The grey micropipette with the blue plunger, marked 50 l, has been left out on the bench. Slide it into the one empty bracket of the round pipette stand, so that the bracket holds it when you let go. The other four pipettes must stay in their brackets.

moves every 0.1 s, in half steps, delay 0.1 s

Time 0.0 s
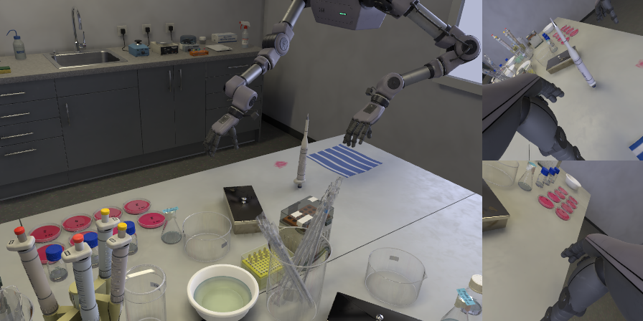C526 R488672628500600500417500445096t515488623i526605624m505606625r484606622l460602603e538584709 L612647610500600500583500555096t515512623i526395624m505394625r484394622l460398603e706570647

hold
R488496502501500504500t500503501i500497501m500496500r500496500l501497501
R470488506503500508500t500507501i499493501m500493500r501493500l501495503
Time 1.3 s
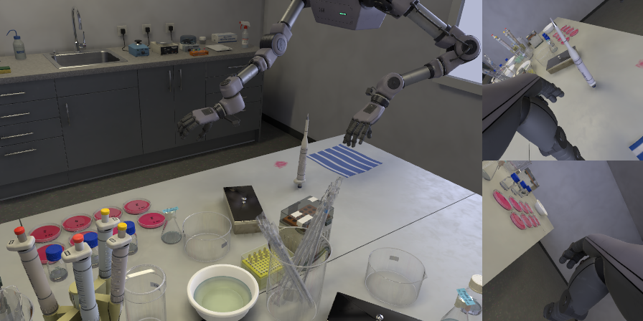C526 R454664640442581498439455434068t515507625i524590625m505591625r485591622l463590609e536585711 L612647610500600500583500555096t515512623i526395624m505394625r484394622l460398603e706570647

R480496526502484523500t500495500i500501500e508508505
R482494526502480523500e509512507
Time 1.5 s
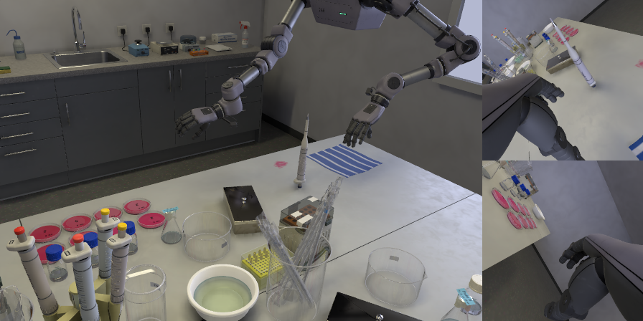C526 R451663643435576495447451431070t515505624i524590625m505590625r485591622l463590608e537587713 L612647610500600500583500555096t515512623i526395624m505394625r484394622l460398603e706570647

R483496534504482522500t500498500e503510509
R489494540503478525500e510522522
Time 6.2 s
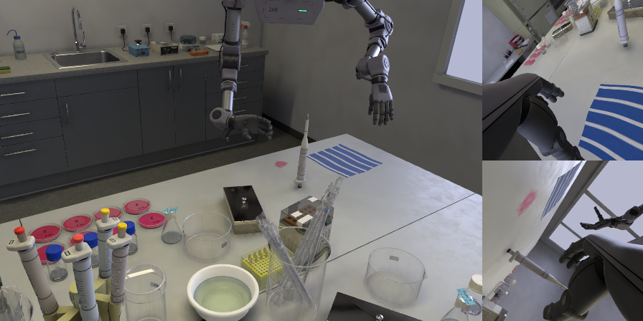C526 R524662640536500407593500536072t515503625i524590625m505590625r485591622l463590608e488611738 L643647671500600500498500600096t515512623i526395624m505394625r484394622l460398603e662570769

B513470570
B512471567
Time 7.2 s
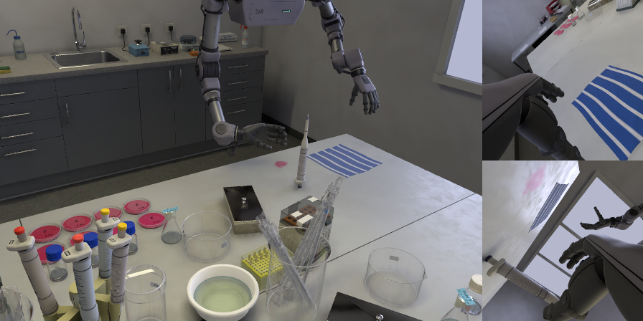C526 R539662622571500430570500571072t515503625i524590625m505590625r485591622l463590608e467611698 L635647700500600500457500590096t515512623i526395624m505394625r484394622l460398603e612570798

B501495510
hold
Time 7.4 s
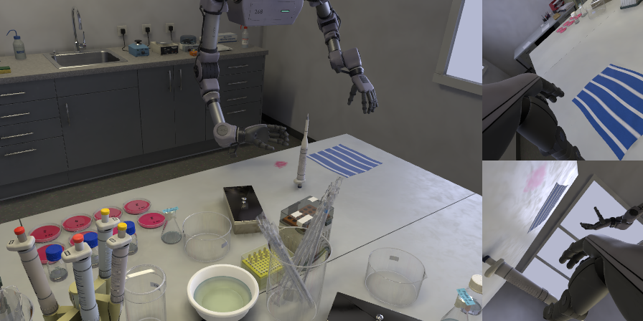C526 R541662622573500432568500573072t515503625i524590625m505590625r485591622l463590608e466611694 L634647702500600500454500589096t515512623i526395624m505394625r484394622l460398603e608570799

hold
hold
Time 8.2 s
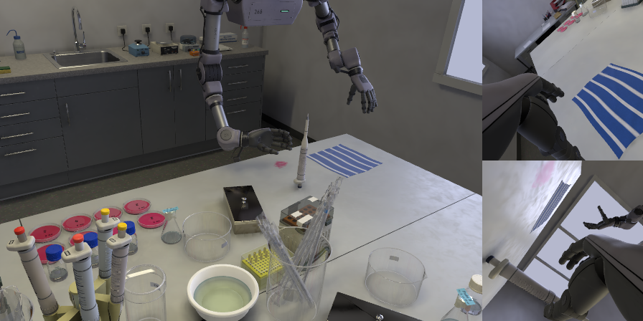C526 R546666618574500432568500574066t515506625i524586625m505587625r486587622l464583610e470612690 L634647702500600500454500589096t515512623i526395624m505394625r484394622l460398603e607571799

R567530444t500510500i500495500m500495500r500495500l501496500
R559520451t500503500i500495500m500495500r500495500l501497500
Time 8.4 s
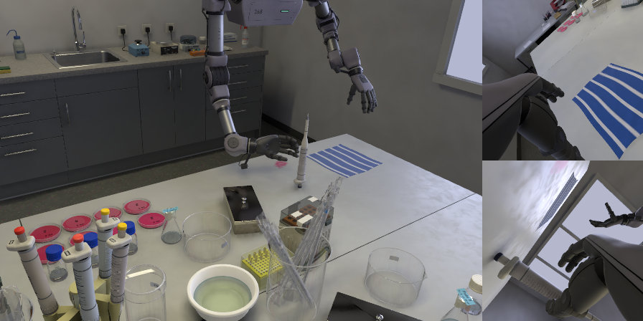C526 R554670612573500432568500573052t515513625i524580625m505580625r486580622l465580610e477613681 L634647702500600500454500589096t515512623i526395624m505394625r484394622l460398603e607571799

R539510467t500503500i500496500m500497500r500497500
R526504478i500498500m500498500
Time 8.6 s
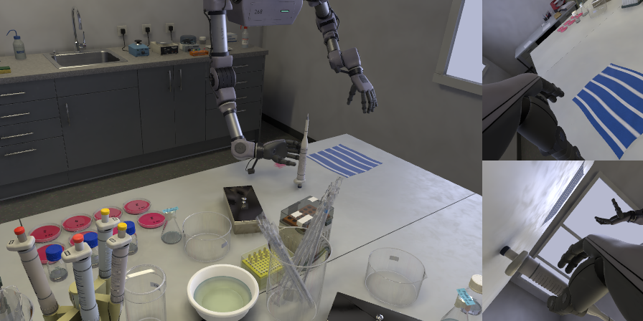C526 R558671608574500432568500574048t515516625i523579625m505579625r486579622l465578610e484613673 L634647702500600500454500589096t515512623i526395624m505394625r484394622l460398603e607571799

R513502489t501511498i500495499m500497499r500498500
Rt500501500i500499500m500499500
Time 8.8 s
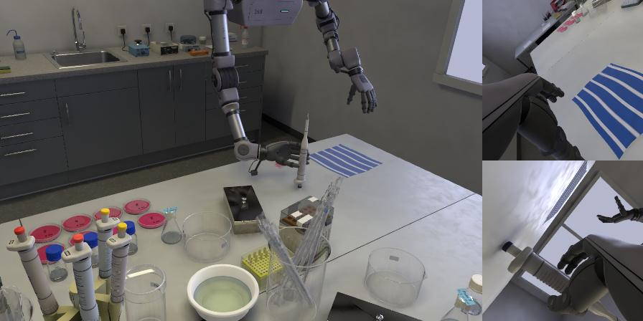C526 R562671605574500432568500574045t515517625i523577625m505577625r487577622l466577610e487612669 L634647702500600500454500589096t515512623i526395624m505394625r484394622l460398603e607571799

R500500500
hold
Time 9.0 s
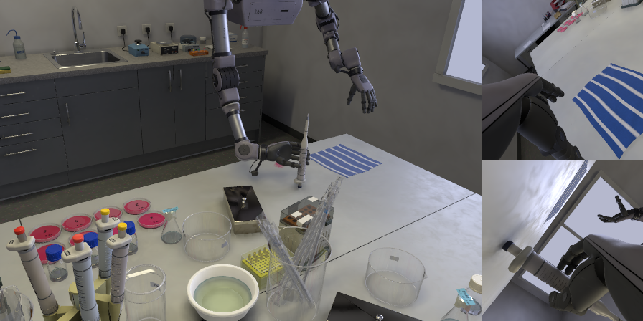C526 R562672605574500432568500574039t515521624i523575625m505576625r487576622l466577610e487612668 L634647702500600500454500589096t515512623i526395624m505394625r484394622l460398603e607571799

Rt500501500i500499500m500499500r500498500
Rt500505500i500495500m500495500r500495500l501496500
Rr500495500
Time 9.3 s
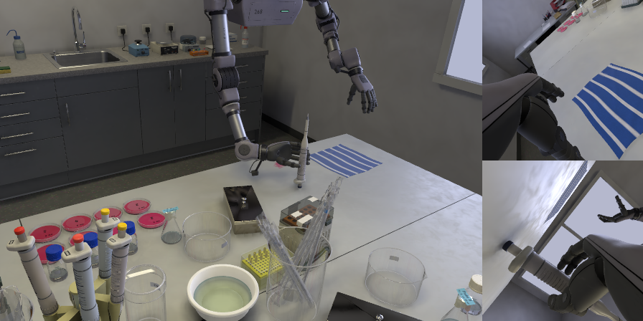C526 R562671605574500432568500574042t515518624i523575625m505576625r487576622l466577610e487612668 L634647702500600500454500589096t515512623i526395624m505394625r484394622l460398603e607571799

Rt500505500i500495500m500495500r500495500
Rt500504500i500495500m500495500r500495500l501496500
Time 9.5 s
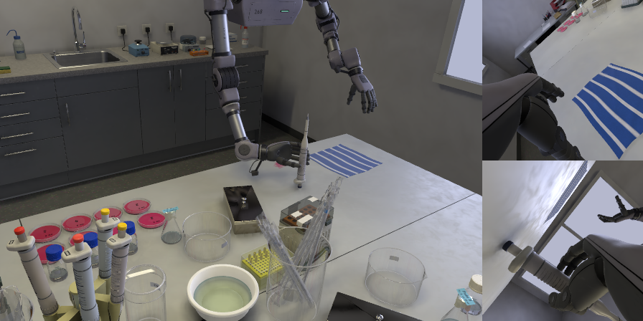C526 R562672605574500432568500574037t515521624i523573625m505573625r487573622l466575610e487612668 L634647702500600500454500589096t515512623i526395624m505394625r484394622l460398603e607571799

Rt500504500i500495500m500495500r500495500l501496500
Rt500504500i500495500m500495500r500495500l501496500
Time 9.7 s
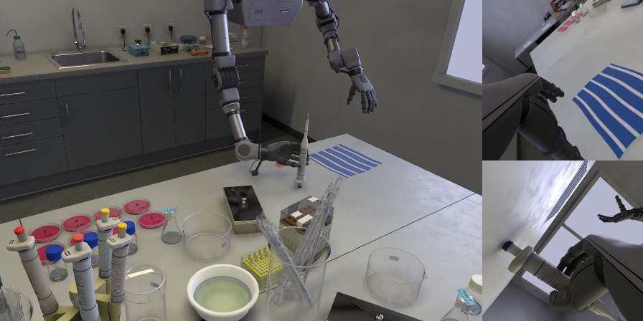C526 R562672605574500432568500574030t515524624i522569625m505570625r487570622l467573610e487612668 L634647702500600500454500589096t515512623i526395624m505394625r484394622l460398603e607571799

Rt500504500i500495500m500495500r500495500l501495500
Rt500505500i500495500m500495500r500495500l501495500
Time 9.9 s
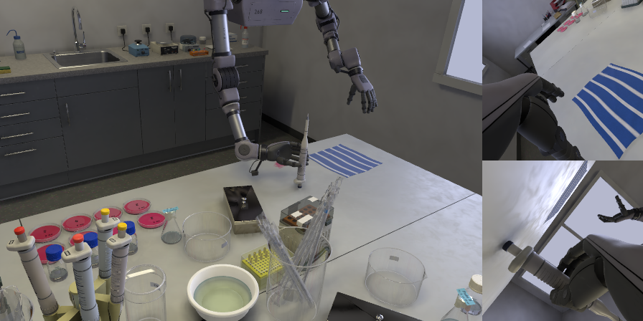C526 R562672605574500432568500574025t515526625i522566625m505566625r488566622l467570610e487612668 L634647702500600500454500589096t515512623i526395624m505394625r484394622l460398603e607571799

Rt500500499i500500499m500495500r500494500l501495500
Rt501508498i500496499m500499499l501493500
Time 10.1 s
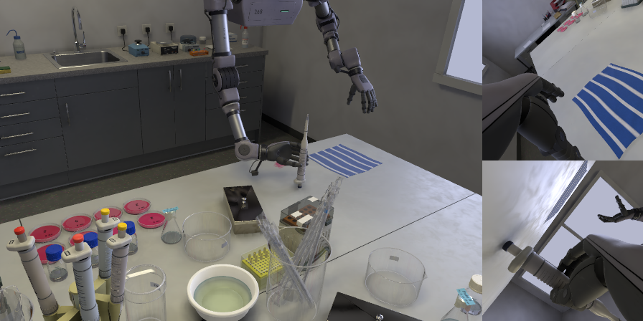C526 R562672605574500432568500574023t515527625i522565626m505565626r488564622l468567610e487612668 L634647702500600500454500589096t515512623i526395624m505394625r484394622l460398603e607571799

Rt502521494i499491497m500497498r500497499
Rt503533488i499485495m500495497r500496498
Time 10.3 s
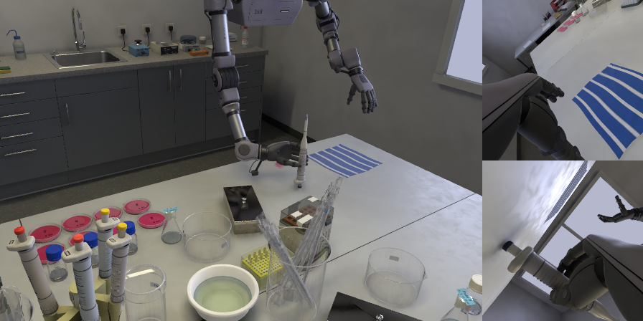C526 R562672605574500432568500574023t515525625i522564625m505563626r488562622l469563610e487612668 L634647702500600500454500589096t515512623i526395624m505394625r484394622l460398603e607571799

Rt503534487i499484494m500493497r500495498
R497500499501500497500i499483494m500491497l500499500
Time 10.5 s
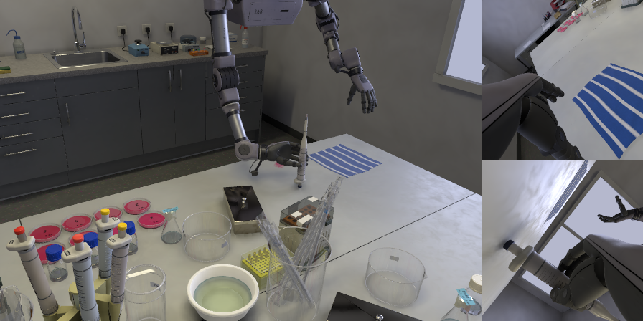C526 R562671605574500432568500574020t515529624i522563625m505563625r488563622l469560610e487612668 L634647702500600500454500589096t515512623i526395624m505394625r484394622l460398603e607571799

R488490491508504493500
R475478484516508486500
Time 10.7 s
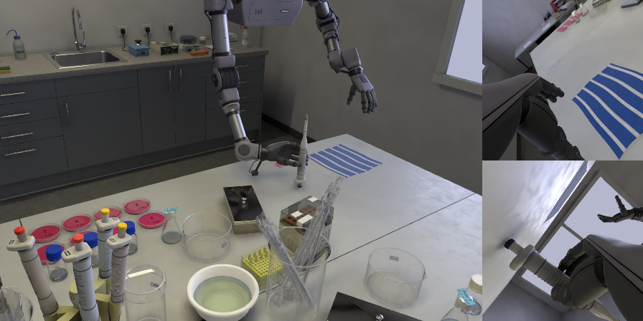C526 R562671605574500432568499574019t515529624i522563625m505563625r488563622l469560610e487612668 L634647702500600500454500589096t515512623i526395624m505394625r484394622l460398603e607571799

R456462473528514471500i499482494
R440448462538520459500
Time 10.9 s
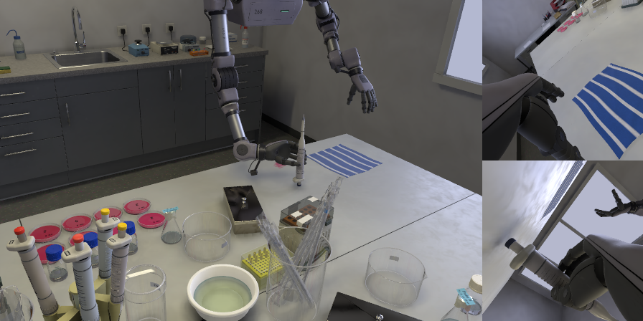C526 R559669603572500430570492571018t515530624i522563625m505563625r488562622l469559610e486612669 L634647702500600500454500589096t515512623i526395624m505394625r484394622l460398603e607571799

R426436454544522450500
R419432453548522444500
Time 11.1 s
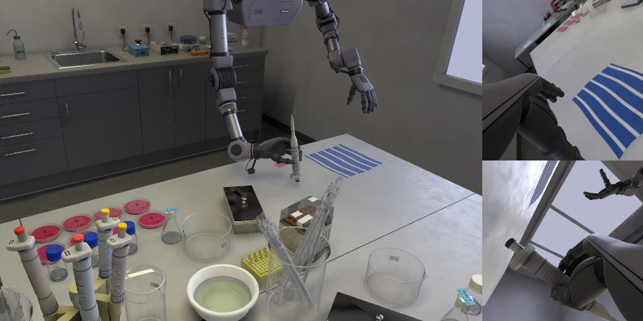C526 R553664599567501425572472564018t515530624i522563625m505563625r488562622l469559610e484612670 L634647702500600500454500589096t515512623i526395624m505394625r484394622l460398603e607570799

R418430449548522440500
R417430447548524438500
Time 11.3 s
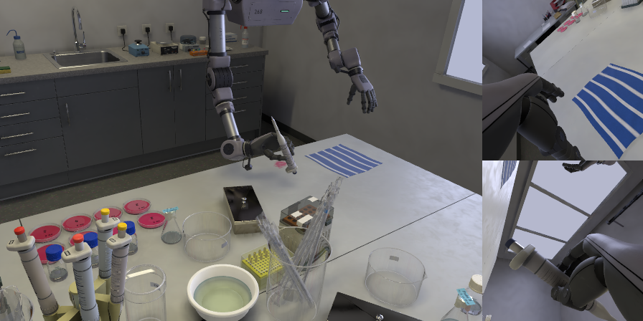C526 R544657593561502421568448551018t515529624i522563625m505563625r488562622l469559610e480613672 L634647702500600500454500589096t515512623i526395624m505394625r484394622l460398603e607570799

R418432444546522439500
R418432443546520434500
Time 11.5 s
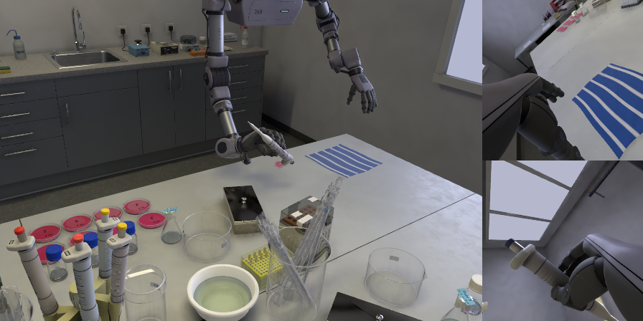C526 R535649587555504416558426534018t515529624i522563625m505563625r488562622l469559610e478613675 L634647702500600500454500589096t515512623i526395624m505394625r484394622l460398603e607570799

R417434441546520432500
R419436442542518434500
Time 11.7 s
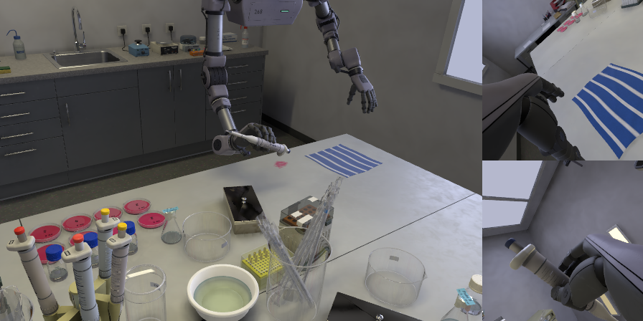C526 R526642581550507414539409516018t515529624i522563625m505562625r488562622l469559610e475613678 L634647702500600500454500589096t515512623i526395624m505394625r484394622l460398603e607570799

R416438443539516431500
R412438440538514429500
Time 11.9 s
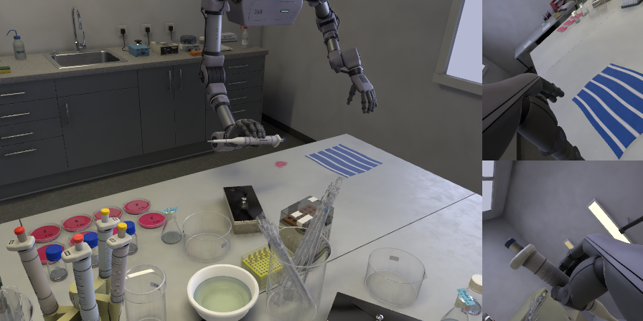C526 R517635574547509412517401498018t515529624i522563625m505562625r488562622l469559610e472613680 L634647702500600500454500589096t515512623i526395624m505394625r484394622l460398603e607570799

R411442443534510428500
R413444447529506428500
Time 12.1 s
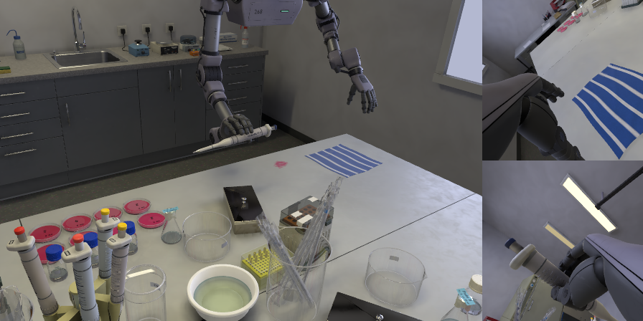C526 R510630569546510412496401487018t515529624i522563625m505562625r488562622l469559610e469613682 L634647702500600500454500589096t515512623i526395624m505394625r484394622l460398603e607570799

R418444449527504428500
R424446449524500430500
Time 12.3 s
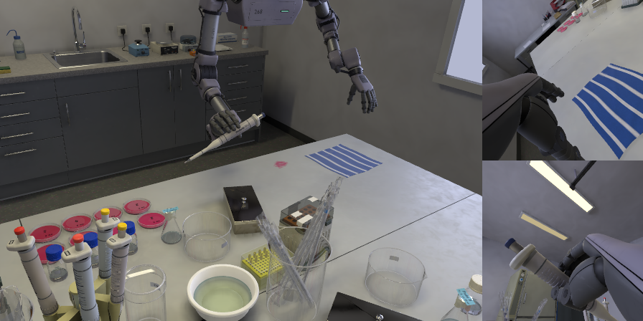C526 R498623562546508412464411473018t515529624i522563625m505562625r488562622l469559610e463612681 L634647702500600500454500589096t515512623i526395624m505394625r484394622l460398603e607570799

R433448450520498433500
R437448450521498435500
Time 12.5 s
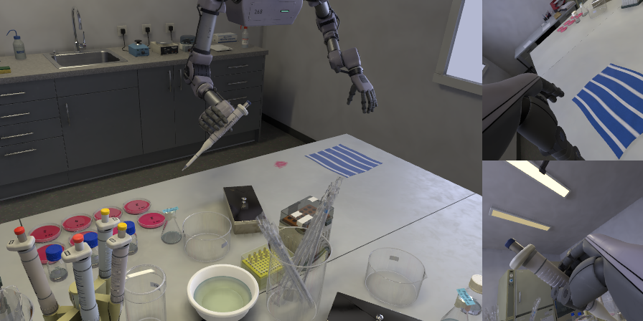C526 R490617557548503412442426466018t515529624i522563625m505562625r488562622l469559610e456610679 L634647702500600500454500589096t515512623i526395624m505394625r484394622l460398603e607570799

R441452453522498439500
R441454453523498441500
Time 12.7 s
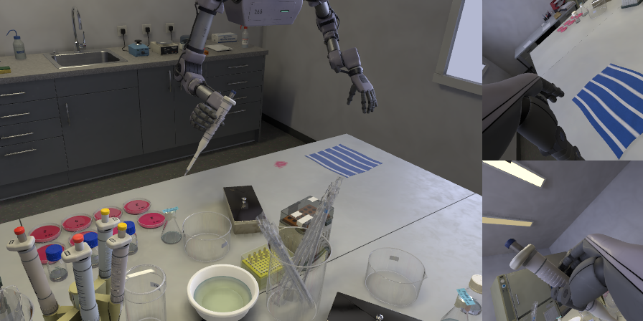C526 R483611551549498413427445460018t515529624i522563625m505562625r488562622l469559610e447607674 L634647702500600500454500589096t515512623i526395624m505394625r484394622l460398603e607570799

R446458458525500444500
R455464465525500451500
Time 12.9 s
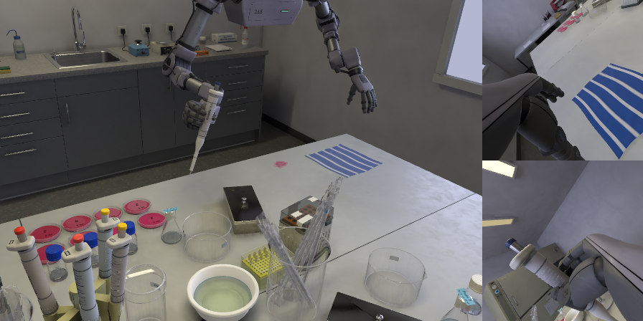C526 R476606546549494413417466456018t515529624i522563625m505562625r488562622l469559610e436602668 L634647702500600500454500589096t515512623i526395624m505394625r484394622l460398603e607570799

R466472476521500463500
R477480485515502476500
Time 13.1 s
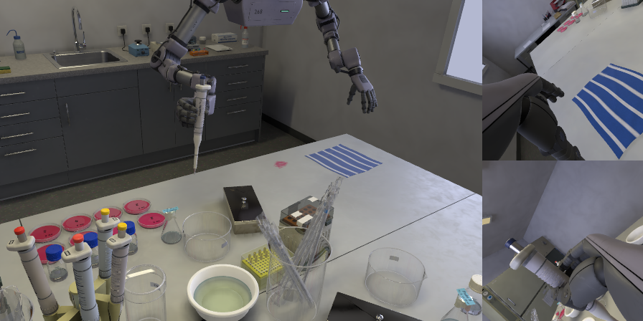C526 R472602543548493412413482454018t515529624i522563625m505562625r488562622l469559610e427594661 L634647702500600500454500589096t515512623i526395624m505394625r484394622l460398603e607570799

R489488493508502487500
R497496497
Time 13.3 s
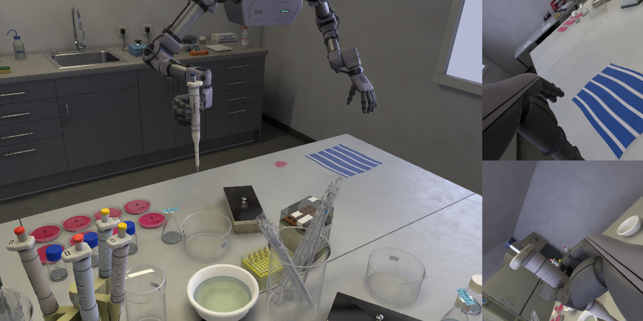C526 R469599540546493412411498454018t515529624i522563625m505562625r488562622l469559610e422589658 L634647702500600500454500589096t515512623i526395624m505394625r484394622l460398603e607570799

hold
hold
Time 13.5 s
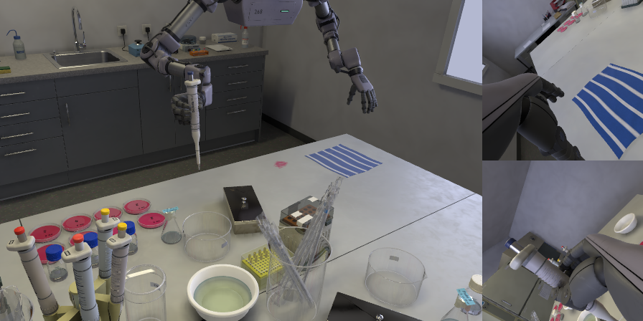C526 R468599540546493411411500454018t515529624i522563625m505562625r488562622l469559610e421588657 L634647702500600500454500589096t515512623i526395624m505394625r484394622l460398603e607570799

hold
B502496500
B505489501
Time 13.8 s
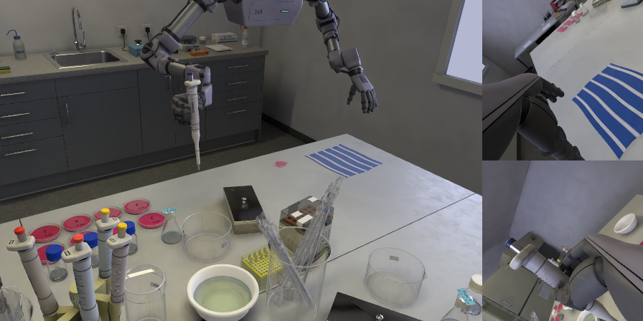C526 R468599540546493411411500454018t515529624i522563625m505562625r488562622l469559610e421588657 L634647702500600500454500589096t515512623i526395624m505394625r484394622l460398603e607571799

B509481501
B513474502
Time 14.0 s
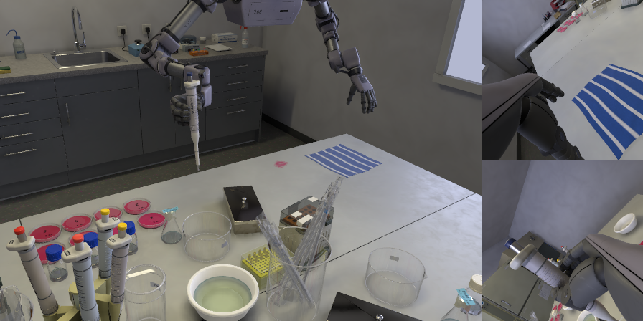C526 R467599539546493411411500454018t515529624i522563625m505562625r488562622l469559610e420588655 L633647701500600500454500589096t515512623i526395624m505394625r484394622l460398603e606570797

B517467503
B520460503
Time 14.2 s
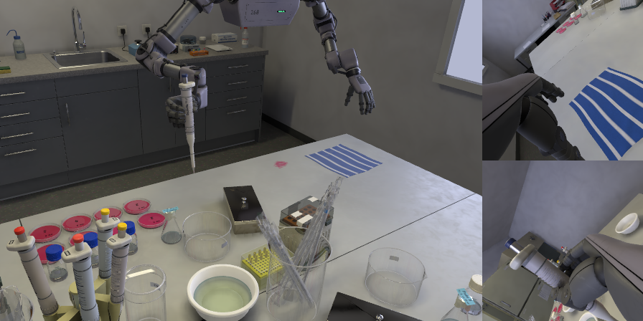C526 R464599534546493412411500454018t515529624i522563625m505562625r488562622l469559610e417588650 L629647696500600500454500589096t515512623i526395624m505394625r484394622l460398603e602570793

B523453503
B525449504
